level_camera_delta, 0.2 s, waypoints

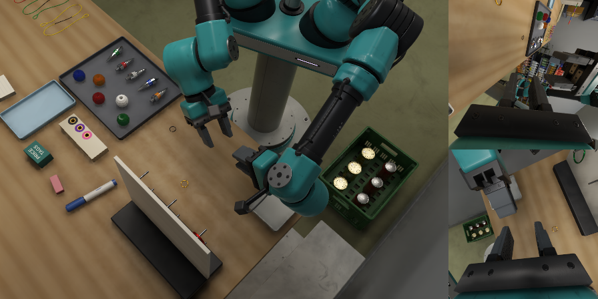R 17 803 471, 36 77 -52, -84 2 -55, 41. L 79 844 435, -61 45 65, -30 -89 33, 24. Camera 972, 4 88 48, 100 -4 0

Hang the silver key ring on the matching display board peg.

R514504493493487497500 L497486496514500513477
